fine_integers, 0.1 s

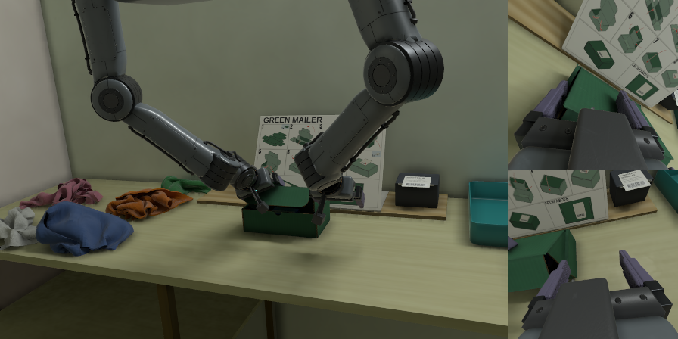R 319 -191 116, 81 0 -59, 0 -100 0, 94. L 391 45 104, 85 1 -52, 22 -91 34, 94. Base. Camera -816 -460 525, 88 39 -26, 39 -92 -8
31933,-19064,11589,-27987,-10,-14173,9400,39065,4494,10377,25222,5410,14162,9366,0,0,0

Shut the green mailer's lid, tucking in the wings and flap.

28331,-17472,12319,-28254,-55,-13766,9400,39149,4438,9661,25265,5397,13950,9368,17,-3,-1
